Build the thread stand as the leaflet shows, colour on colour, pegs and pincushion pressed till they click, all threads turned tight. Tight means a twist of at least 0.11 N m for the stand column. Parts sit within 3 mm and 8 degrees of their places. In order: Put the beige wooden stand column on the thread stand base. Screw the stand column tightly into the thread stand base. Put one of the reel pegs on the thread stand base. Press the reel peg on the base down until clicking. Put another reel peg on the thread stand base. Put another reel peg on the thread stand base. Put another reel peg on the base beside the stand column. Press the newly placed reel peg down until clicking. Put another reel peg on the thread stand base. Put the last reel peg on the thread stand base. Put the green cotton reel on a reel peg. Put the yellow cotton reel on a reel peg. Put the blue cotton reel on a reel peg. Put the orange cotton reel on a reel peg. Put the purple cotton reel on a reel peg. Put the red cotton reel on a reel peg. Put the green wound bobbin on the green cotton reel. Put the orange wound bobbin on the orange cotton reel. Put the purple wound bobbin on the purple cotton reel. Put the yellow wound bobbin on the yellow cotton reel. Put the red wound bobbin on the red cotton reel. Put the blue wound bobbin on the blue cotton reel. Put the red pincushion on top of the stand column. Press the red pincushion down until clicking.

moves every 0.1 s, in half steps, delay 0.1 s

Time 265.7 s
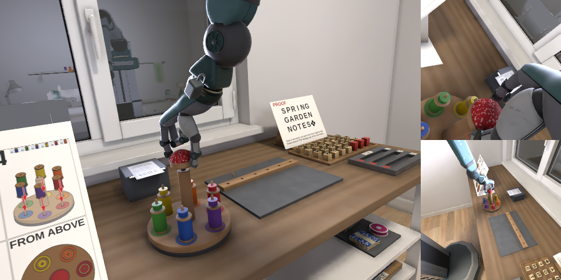C515 R482540367500600500418500558027t515518624i515574625m507545562e533404336

hold
hold
Rt500509499i501490499
Rt500503500i500497500
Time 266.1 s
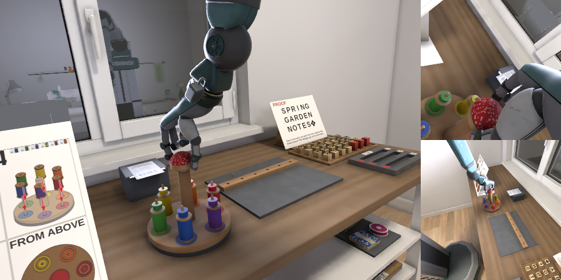C515 R482541368499600500418500558027t515518624i515575625m507545562e532405337

Rt500499500i500501500
Rt500497500i500503500
R500500500t500495500i500504500
Rt500492500i500507500m500499505
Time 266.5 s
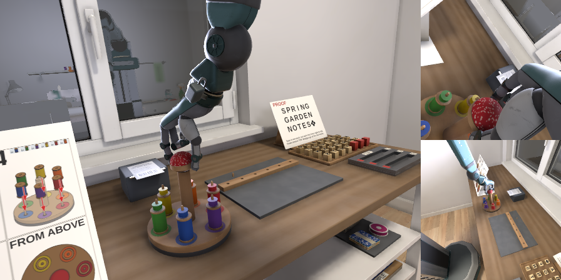C515 R482541367500600500418500558030t515516624i515578626m507545562e532405337

Rt500494500m500498507
Rt500497500i500503500m500498507
R500496500m500500506
R500480500t501500500m500500505
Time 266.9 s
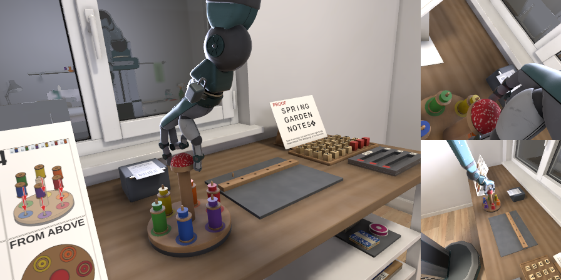C515 R482541367500600500418500558038t514510624i515584626m507543570e532405337

R504464498
R521460487
R538466474
R538484474
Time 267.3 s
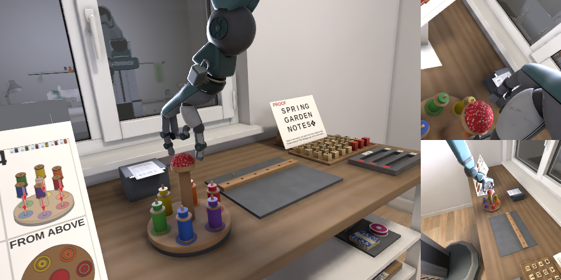C515 R485534366499600500418499558038t515510624i515584626m506543574e534399335

R525504482
R513516491
R506520496
R504526496
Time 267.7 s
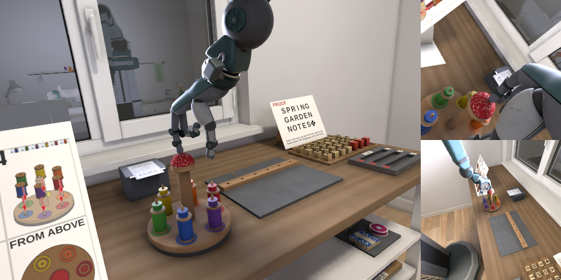C515 R489533363498600501418498558039t515510624i514585625m506543574e535396335

R504526498i501497500
R504510498496500494500i501495500
R504494498i501494500
R502480500i501492500
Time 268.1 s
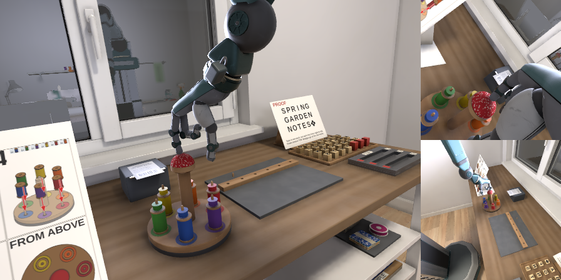C515 R489534362498600501418498558041t515510624i515588625m506543574e535397335

R502470498
R502478500i500499500
R500492500i500502501
hold
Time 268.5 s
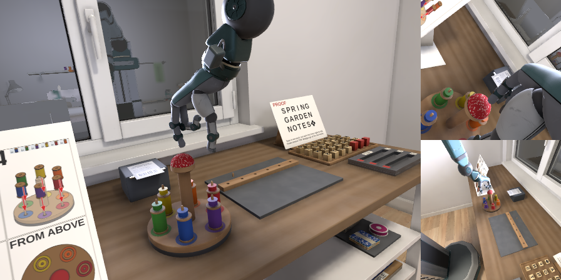C515 R490530362500600500418500558037t515510624i515581625m506543574e537393334

Ri500502500
R502498498
R515490491
R531480480
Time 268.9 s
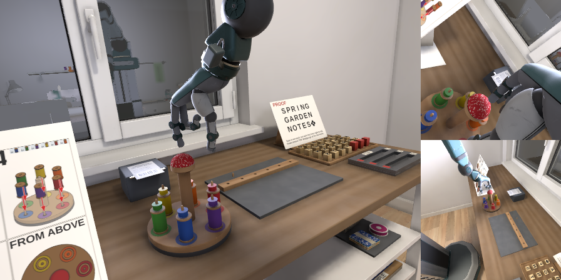C515 R490529362500600500418500558038t515510625i515583625m506543574e537393334

R552468465
R569458456
R575456450
R571460452
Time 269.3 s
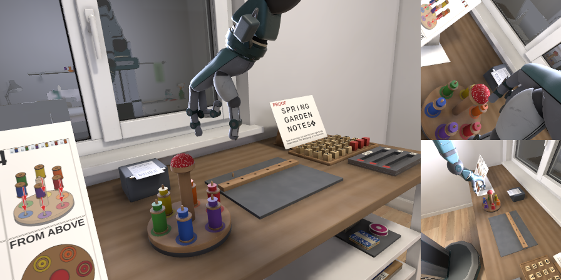C515 R502522354500600500418500558038t515510625i515584625m506543574e541384331

R556474461
R538488474
R519496487
hold
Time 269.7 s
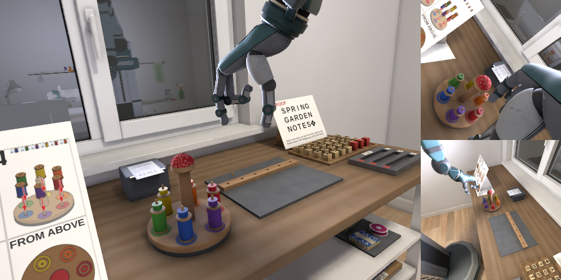C515 R512517347500600500418500558038t515510625i515584625m506543574e545377328

hold
hold
hold
hold
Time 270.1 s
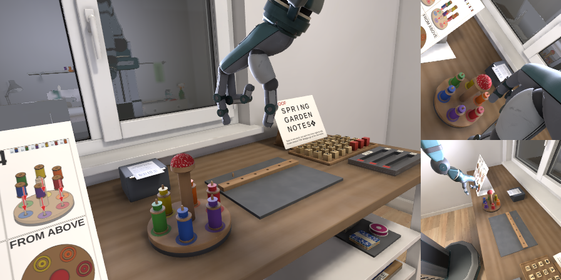C515 R512517347500600500418500558038t515510625i515584625m506543574e545377328

hold
hold
hold
hold
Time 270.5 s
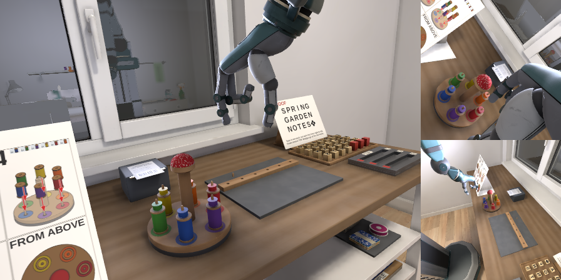C515 R512517347500600500418500558038t515510625i515584625m506543574e545377328

done
